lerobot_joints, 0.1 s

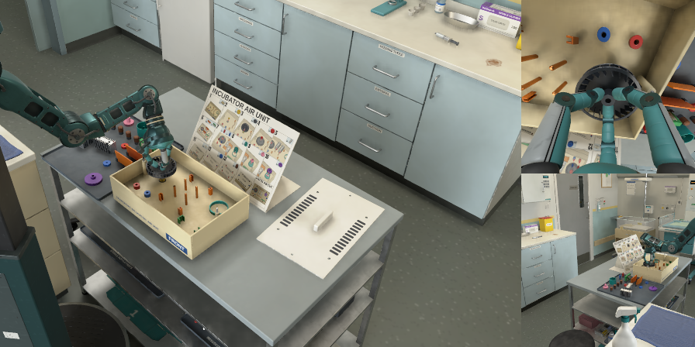R joints 47 29 74 -41 -105 -92, 335 -376 124, 0 0 -100, 83 56 0, 15, tips 0 -15 152, 14 8 151, -14 8 152. Torso joints 838. Base. Camera -1070 -787 1308, 76 4 -65, 9 -100 4
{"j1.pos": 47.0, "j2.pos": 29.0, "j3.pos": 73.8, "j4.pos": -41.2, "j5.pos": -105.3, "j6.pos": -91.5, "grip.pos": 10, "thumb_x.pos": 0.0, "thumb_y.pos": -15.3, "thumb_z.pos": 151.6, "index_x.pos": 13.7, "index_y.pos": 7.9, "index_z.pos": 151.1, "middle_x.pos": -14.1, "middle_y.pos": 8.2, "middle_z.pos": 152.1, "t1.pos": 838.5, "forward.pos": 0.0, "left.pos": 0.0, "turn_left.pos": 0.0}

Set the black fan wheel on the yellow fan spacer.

{"j1.pos": 46.7, "j2.pos": 28.6, "j3.pos": 74.2, "j4.pos": -41.5, "j5.pos": -105.2, "j6.pos": -91.2, "grip.pos": 0, "thumb_x.pos": -1.0, "thumb_y.pos": -1.9, "thumb_z.pos": 144.5, "index_x.pos": -2.3, "index_y.pos": 0.9, "index_z.pos": 142.6, "middle_x.pos": 5.0, "middle_y.pos": -4.9, "middle_z.pos": 139.9, "t1.pos": 838.5, "forward.pos": 0.0, "left.pos": 0.0, "turn_left.pos": 0.0}
